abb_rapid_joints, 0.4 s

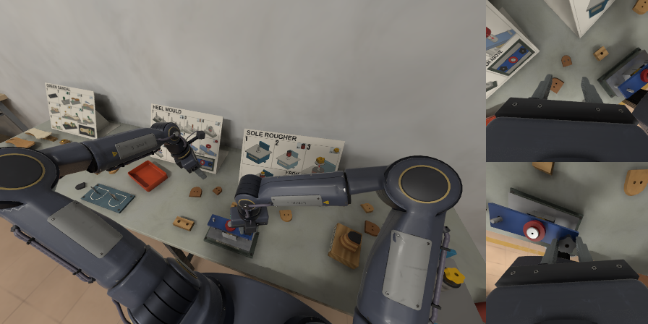R joints -16 53 49 107 127 -68 70, 304 88 119, 0 0 -100, 40 -92 0, 34. L joints 71 26 67 101 148 -57 -43, 456 336 178, 24 -25 -94, -72 -70 0, 58. Torso joints 514. Base. Camera 50 27 710, 67 21 -71, 30 -95 0
T_ROB_R: MoveAbsJ [-15.9,52.9,49.1,106.8,126.6,-67.5,70.4], vmax, fine, tool0;
T_ROB_R: g_MoveTo 34.4;
T_ROB_L: MoveAbsJ [71.3,25.7,66.8,100.8,148.1,-56.7,-42.9], vmax, fine, tool0;
T_ROB_L: g_MoveTo 57.8;
Set_torso [513.8];
Set_base [0.0,0.0,0.0];

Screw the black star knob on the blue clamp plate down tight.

T_ROB_R: MoveAbsJ [-22.1,47.9,39.3,107.1,133.9,-61.5,114.8], vmax, fine, tool0;
T_ROB_R: g_MoveTo 0.1;
T_ROB_L: MoveAbsJ [71.3,25.6,66.8,100.8,148.1,-56.7,-42.9], vmax, fine, tool0;
Set_base [0.1,-0.1,0.0];
